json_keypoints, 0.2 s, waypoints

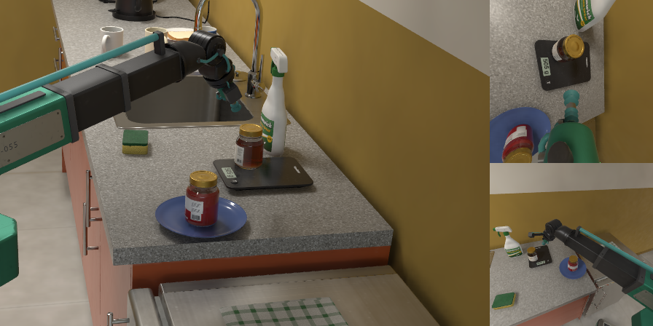R 229 800 202, 13 55 -82, 50 68 53, 40. Camera 1084 -751 831, -43 81 -40, 87 49 7
{"arm": {"points": [213.8, 734.1, 301.3, 214.2, 779.7, 186.3, 244.0, 820.7, 218.4]}}

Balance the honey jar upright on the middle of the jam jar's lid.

{"arm": {"points": [206.6, 788.7, 297.5, 204.3, 827.2, 180.0, 233.4, 870.9, 209.0]}}
